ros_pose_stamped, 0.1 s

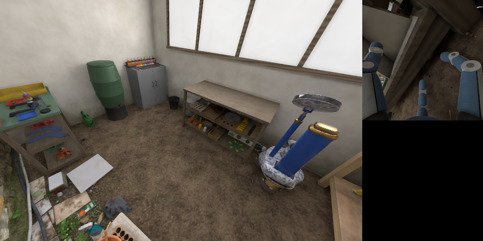R 401 324 50, 0 97 -23, 1 -23 -97, 109, tips 0 -89 143, 42 24 146, -42 24 147. Base. Camera -1522 383 1591, 61 52 -60, 68 -74 4
pose: {position: {x: 0.4009, y: 0.3242, z: 0.0504}, orientation: {x: -0.784, y: -0.005, z: 0.000, w: 0.621}}
gripper: {position: 0.1087}
thumb: {thumb_x: 0.0000, thumb_y: -0.0894, thumb_z: 0.1431}
index: {index_x: 0.0421, index_y: 0.0244, index_z: 0.1463}
middle: {middle_x: -0.0424, middle_y: 0.0244, middle_z: 0.1467}
base: {forward: 0.0000, left: 0.0000, turn_left: 0.000}

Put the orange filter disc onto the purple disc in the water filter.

pose: {position: {x: 0.4010, y: 0.3240, z: 0.0505}, orientation: {x: -0.784, y: -0.005, z: 0.000, w: 0.620}}
gripper: {position: 0.1108}
thumb: {thumb_x: 0.0000, thumb_y: -0.0936, thumb_z: 0.1413}
index: {index_x: 0.0419, index_y: 0.0241, index_z: 0.1463}
middle: {middle_x: -0.0430, middle_y: 0.0247, middle_z: 0.1468}
base: {forward: 0.0000, left: 0.0001, turn_left: 0.000}
